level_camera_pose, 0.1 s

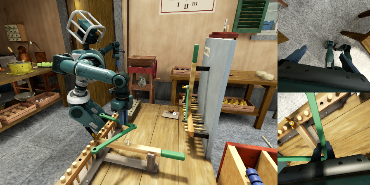R -76 386 598, 0 100 0, 52 0 85, 17. L -234 293 1541, 0 100 0, 28 0 -96, 110. Base. Camera 571, 0 37 93, 100 1 0
R481596399500600500552500585017 L442573635500600500528500404110 B500500500

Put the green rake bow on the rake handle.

R478597394500600500565500576001
